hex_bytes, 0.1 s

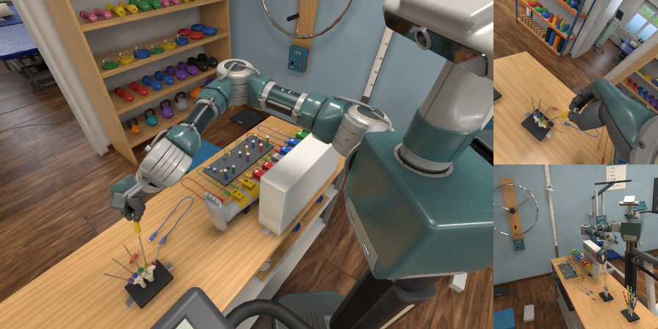R -275 498 354, -12 99 -11, -90 -7 44, 4, tips 16 37 124, 22 54 125, 4 58 125, -12 50 122, -28 53 110. Base. Camera 1577, 0 68 73, 100 1 0

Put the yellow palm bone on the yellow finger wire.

7FF80781F8077D97FDFFF800800800800800800800800800800800800800800800800800800
